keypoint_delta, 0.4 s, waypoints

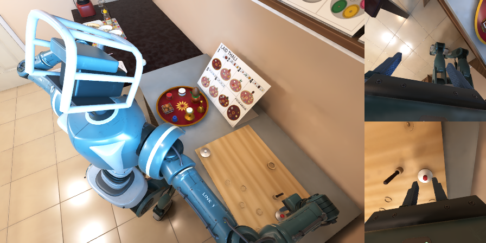R 407 779 80, 0 100 1, 45 1 -90, 34. L -423 610 689, 0 100 0, 85 0 -52, 110. Base. Camera 848, -1 82 57, 100 1 0

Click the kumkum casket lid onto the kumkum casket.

R500534500500499500500499500 L500500500
